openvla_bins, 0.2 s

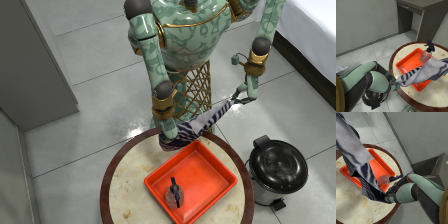R -13 74 915, -30 32 90, 46 87 -15, 0, tips 12 35 105, 18 44 106, 3 40 106. L 227 -40 961, -51 39 76, -48 -87 13, 0, tips 15 -35 105, 17 -45 106, 4 -37 105. Camera 1607, -4 -55 -83

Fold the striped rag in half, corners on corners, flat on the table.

125 126 124 123 121 127 2 128 128 128 128 128 128 128 128 128 127 129 131 124 125 132 0 128 128 128 128 128 128 128 128 128
